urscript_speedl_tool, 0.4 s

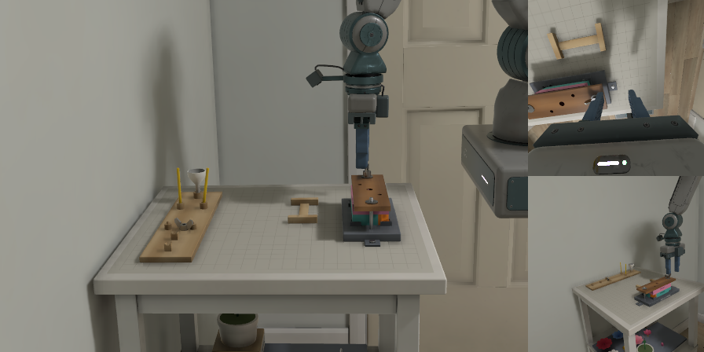R 165 340 1334, -1 100 -1, 16 1 99, 44. Base. Camera 1242, -1 26 96, 100 4 0

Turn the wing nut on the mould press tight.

speedl(in_tool([-0.066, -0.055, 0.002, 0.01, -0.01, 0.06]), a=5)
rq_move(153)
set_base([0.000, 0.000, 0.000])
